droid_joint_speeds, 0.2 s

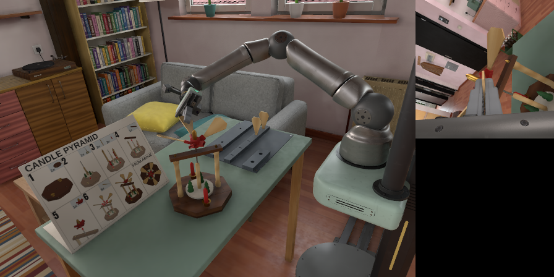R joints 14 60 54 79 33 76 -57, 505 347 248, -58 80 -19, 55 21 -81, 2. Torso joints 479. Base. Camera -89 950 642, 57 -67 -48, -79 -61 -7

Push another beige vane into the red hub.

[0.00, 0.12, -0.01, -0.13, 0.00, 0.14, 0.01, 1.00, 0.000, 0.000, 0.000, 0.00]
